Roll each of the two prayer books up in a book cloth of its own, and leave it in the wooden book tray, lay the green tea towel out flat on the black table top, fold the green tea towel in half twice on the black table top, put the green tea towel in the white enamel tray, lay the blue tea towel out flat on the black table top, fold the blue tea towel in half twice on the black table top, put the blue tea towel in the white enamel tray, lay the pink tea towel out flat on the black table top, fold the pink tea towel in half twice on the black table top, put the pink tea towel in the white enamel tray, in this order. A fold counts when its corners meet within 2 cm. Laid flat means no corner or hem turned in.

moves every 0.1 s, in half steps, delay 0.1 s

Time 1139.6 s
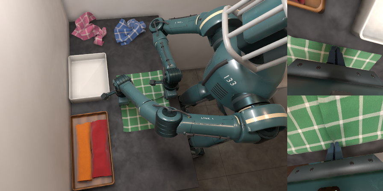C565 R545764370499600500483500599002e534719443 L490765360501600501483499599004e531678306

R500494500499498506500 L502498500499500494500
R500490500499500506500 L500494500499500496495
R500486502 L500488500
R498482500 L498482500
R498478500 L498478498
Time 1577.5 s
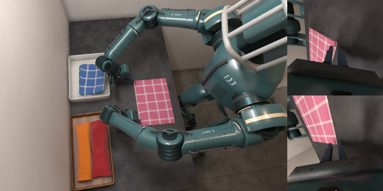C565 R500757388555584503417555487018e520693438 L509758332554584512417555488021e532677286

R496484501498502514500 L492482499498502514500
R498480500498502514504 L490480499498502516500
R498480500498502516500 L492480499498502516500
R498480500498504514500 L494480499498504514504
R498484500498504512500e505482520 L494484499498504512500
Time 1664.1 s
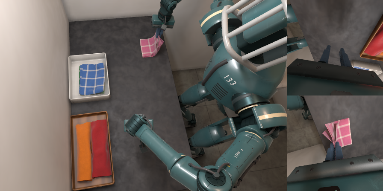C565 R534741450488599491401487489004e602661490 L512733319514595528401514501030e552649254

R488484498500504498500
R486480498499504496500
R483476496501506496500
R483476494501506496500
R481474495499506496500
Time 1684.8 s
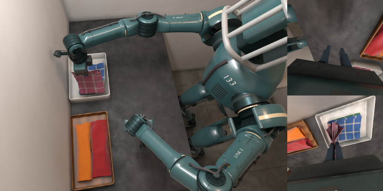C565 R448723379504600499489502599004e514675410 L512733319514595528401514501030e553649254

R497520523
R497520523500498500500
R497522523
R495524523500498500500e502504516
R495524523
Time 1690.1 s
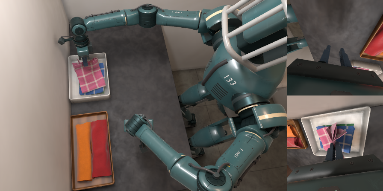C565 R442736398499597475473524593004e516684429 L512733319514595528401514501030e552649254

R487492496497496505500
R491494495497498505500
R494496497499498504500
R496498501
hold
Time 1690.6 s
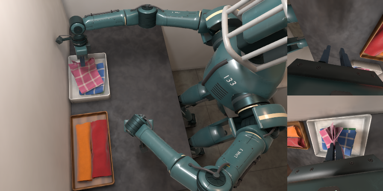C565 R440735397495596472469525592004e516684428 L512733319514595528401514501030e552649254

hold
hold
hold
hold
hold
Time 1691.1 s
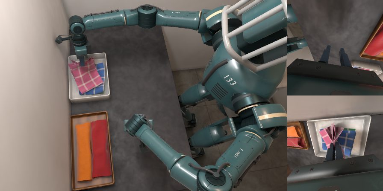C565 R440734397495596472469525592004e515684428 L512733319514595528401514501030e552649254

hold
R500504502498502498500
R501510506497504496500
R503516510497504496500
R504518512499506496500
R502518512499506494500
R502516512499506494500
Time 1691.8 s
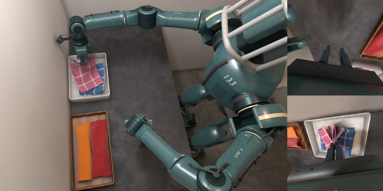C565 R440738399497596471474528593004e515685426 L512733319514595528401514501030e552649254

R503514510499504496500
R503512508500504498500
R501506504
hold
hold
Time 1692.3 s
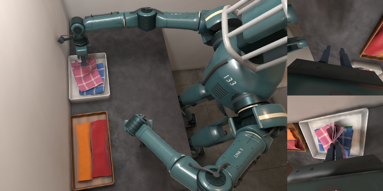C565 R440741401499596470478529593004e515686426 L512733319514595528401514501030e552649254

hold
hold
R503504504497502496500
R507510507497502494500
R509514509499502494500
R512516511499504492500
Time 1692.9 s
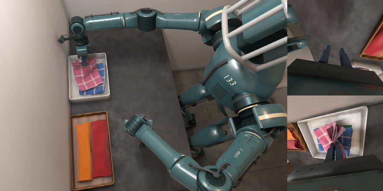C565 R442743403502595470481530593004e515686425 L512733319514595528401514501030e552649254

R512518511497506492500
R512518511497506492500
R509514509499504492500
R507510505499502494500
R505504503
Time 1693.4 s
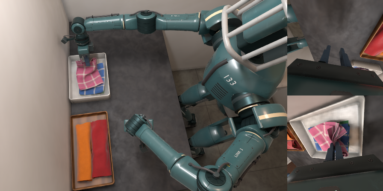C565 R444747405507594468486533593004e515687422 L512733319514595528401514501030e552649254

hold
hold
hold
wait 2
R497494496502500502500
R497488492503498504500
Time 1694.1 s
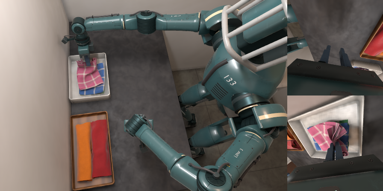C565 R444747405507594468486533593004e515687424 L512733319514595528401514501030e552649254

R497482490505496503500
R496480488505496505500
R496476484507496505500
R496476486507496505500
R498474482507498505500e497484508
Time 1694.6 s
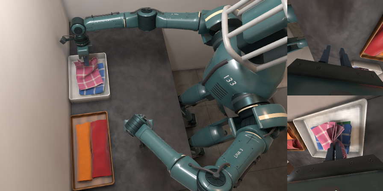C565 R443741402504596473482527595004e516686427 L512733319514595528401514501030e552649254

R500474484508498503500
R502476484508498501500
R502478484506500501500
R502478482506500501500
R502478482508500501500
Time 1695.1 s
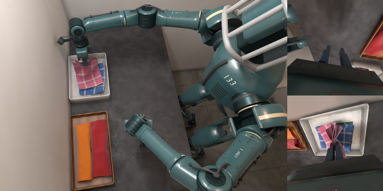C565 R443734397501598481480519596004e515682427 L512733319514595528401514501030e552649254

R503476479508500501500
R503476479508500499500
R503478477508500499500
R503478475510500501500
R505474475510500501500
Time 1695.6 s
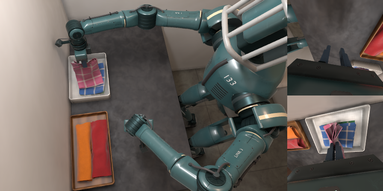C565 R444729392502599488480512597004e514678422 L512733319514595528401514501030e552649254

R506474473510500499500
R506472471510500499500
R506472469510500501500
R506474471510500501500
R506478473508500501500
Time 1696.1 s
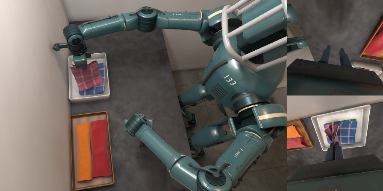C565 R446721384502600497480503598004e514674413 L512733319514595528401514501030e552649254

R506482473506500499500
R504484473506500499500
R505486475506500501500
R505488475
R503488479504500501500
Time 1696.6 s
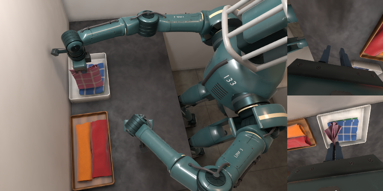C565 R448717376501600503480497598004e515671405 L512733319514595528401514501030e552649254

R503488479
R502490484
R500494488502500500500
R501498494
hold
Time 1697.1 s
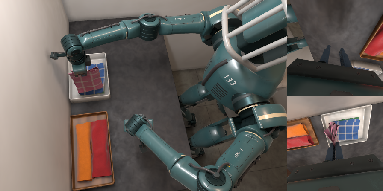C565 R448714372501600505480495598004e516669399 L512733319514595528401514501030e552649254

hold
hold
hold
hold
hold
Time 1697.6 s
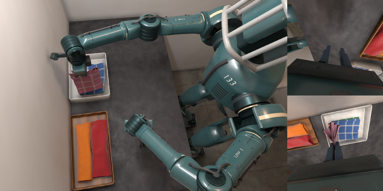C565 R448715372501600505480495598004e516669399 L512733319514595528401514501030e552649254

hold
hold
hold
hold
hold
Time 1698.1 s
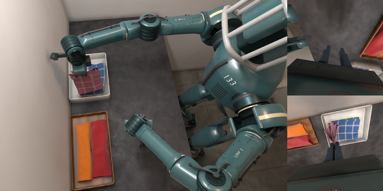C565 R448715372501600505480495598004e516669399 L512733319514595528401514501030e552649254

hold
hold
hold
hold
hold
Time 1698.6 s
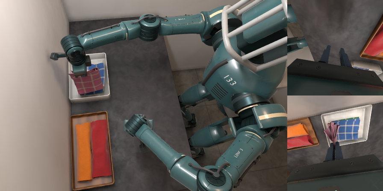C565 R448715372501600505480495598004e516669399 L512733319514595528401514501030e552649254

hold
R500502500500502500500
R498504502498506500500
R498508502498510500500
R498510502498512500500
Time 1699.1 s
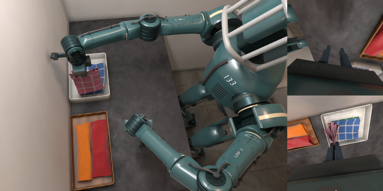C565 R448715372501600504484496599004e515670400 L512733319514595528401514501030e552649254

R498510502498512502500
R497510505498512502500
R497512506498510500500
R499514506498510498500
R499514508496508499500
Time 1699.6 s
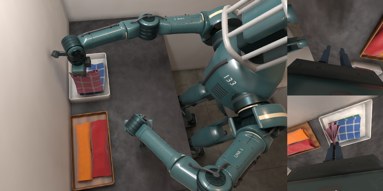C565 R447718373501600503494498600004e515672402 L512733319514595528401514501030e552649254

R500514512494504501500
R498516518492502501500
R497518525492504499500e498508543 Le500502500
R498520527492504499500
R498520527490502501500
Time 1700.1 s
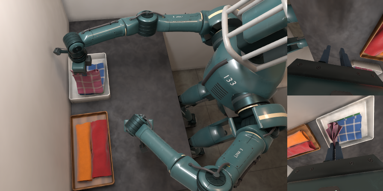C565 R447723378501600496498504600004e514675413 L512733319514595528401514501030e553650254

R500522526490504501500
R500520526492506501500
R501522524492506501500
R502524526492506501500
R502524528492506501500
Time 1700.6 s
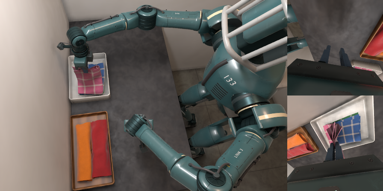C565 R447729386499599487503513599004e515680425 L512733319514595528401514501030e553650254

R502524526492506501500
R501524524492506499500
R501522524492506499500
R502522526492506499500
R504524526494506499500
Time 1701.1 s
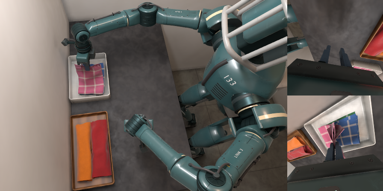C565 R447735392499598481508519598004e517685433 L512733319514595528401514501030e553650254

R503522522494506499500
R503520520494506499500
R502516518
R502512514496502501500
R501506506
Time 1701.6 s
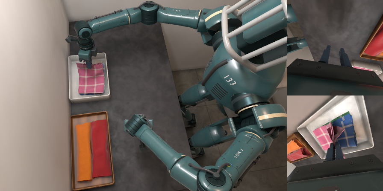C565 R448740398499597476512524596004e519688438 L512733319514595528401514501030e553650254

hold
hold
hold
hold
R501506504500502498500
R501512510497502496500
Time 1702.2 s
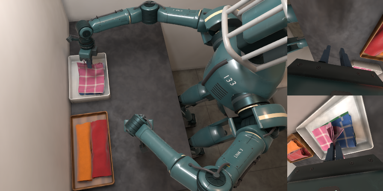C565 R448741399499597475513525596004e519688438 L512733319514595528401514501030e553649254

R504518514495500497500
R504520518495500497500
R502520518495502495500
R502518518495502495500
R504516514495502497500
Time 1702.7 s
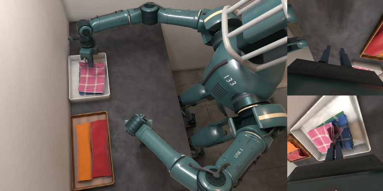C565 R448746403502596471515528595004e519691439 L512733319514595528401514501030e553649254

R501512510
R501506506498500498500
hold
R500500500500500500500
hold
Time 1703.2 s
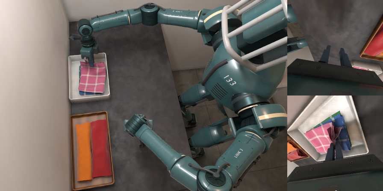C565 R449748405503595469515530594004e520692439 L512733319514595528401514501030e553649254

hold
R498504502498500500500
R497508505
R497512505496498501500
R495514507496498499500
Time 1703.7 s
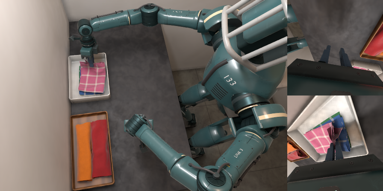C565 R448749405503595468515531594004e520692438 L512733319514595528401514501030e553649254

R495516509496498499500
R495514509496498501500
R495514509496498501500
R495514509496498499500
R497512506496498499500
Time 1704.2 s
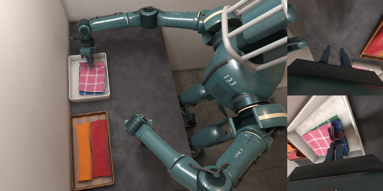C565 R447753408505593464513535593004e518693434 L512733319514595528401514501030e553649254

R497508505
hold
hold
R500500500
hold
R500500500
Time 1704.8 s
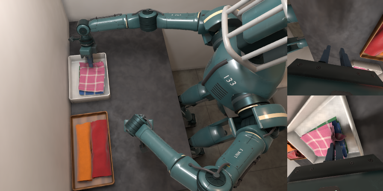C565 R446754408505593463513536592004e518693432 L512733319514595528401514501030e553649254

R501494496502500502500
R501486492504498501500
R503480490504498501500
R502474484506498503500
R502470484508498503500
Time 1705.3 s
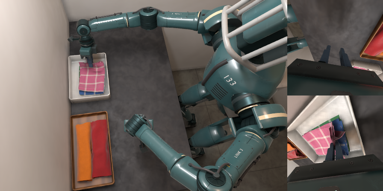C565 R447749405504595468510531594004e519692435 L512733319514595528401514501030e552650254

R504468481508498503500e500480512
R503470481506498503500
R502470482506496503500
R502470482508496503500
R501472480508498503500
